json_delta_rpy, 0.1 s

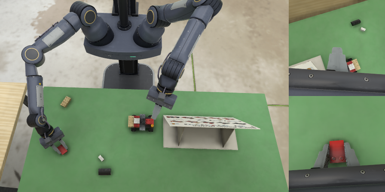R 707 -302 25, 44 37 -82, 64 -77 0, 31. L 624 174 352, 53 -25 -81, -42 -91 0, 0. Base. Camera 949 111 1214, -44 2 -90, -2 100 3

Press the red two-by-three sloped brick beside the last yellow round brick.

{"right": {"position": {"x": -6.2, "y": 17.9, "z": 9.2}, "rotation": {"roll": 0.1, "pitch": 0.0, "yaw": 2.2}, "grip": 0.00}}
